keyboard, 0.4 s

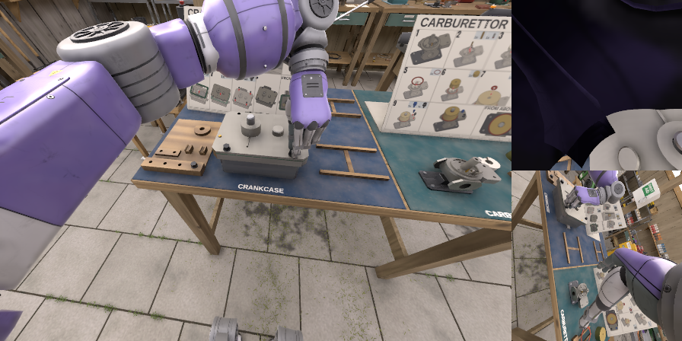R 413 113 110, 35 91 23, -54 0 84, 96, tips 15 -12 123, 21 106 124, 4 106 125, -13 107 122. L 80 249 262, 1 100 -6, -6 6 100, 5, tips 16 -32 124, 16 -59 126, 6 -45 62, -10 -43 55. Base. Camera 355, 0 77 63, 100 0 0

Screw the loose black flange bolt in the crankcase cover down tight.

L> q36 j1 z5 thumb 0 2 0 index -1 -4 0 middle 0 0 2 ring 0 0 1
